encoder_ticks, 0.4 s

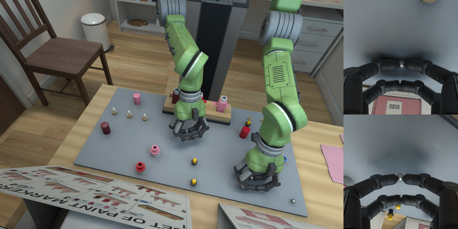R joints -22 0 28 67 152 96 54, 529 -11 782, 23 12 -97, -48 88 0, 8, tips 19 -12 130, 18 12 130, -18 8 128, -18 -7 129. L joints -1 23 11 51 153 83 78, 635 203 751, 25 5 -97, -18 98 0, 8, tips 19 13 129, 18 -11 130, -18 -8 128, -18 7 128. Torso joints 747. Base. Camera 913 -11 1326, -65 -11 -76, -21 98 4
1799,2050,2367,2812,3782,3141,2664,8,19,-12,130,18,12,130,-18,8,128,-18,-7,129,2039,2307,2172,2633,3787,2997,2935,8,19,13,129,18,-11,130,-18,-8,128,-18,7,128,747,0,0,2048

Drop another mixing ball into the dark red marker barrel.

1841,1778,2530,3053,3741,3351,2339,0,19,-9,129,18,9,128,-18,8,128,-18,-6,128,2039,2308,2170,2630,3789,2991,2937,0,19,11,129,18,-7,128,-18,-8,128,-18,6,128,747,0,0,2048
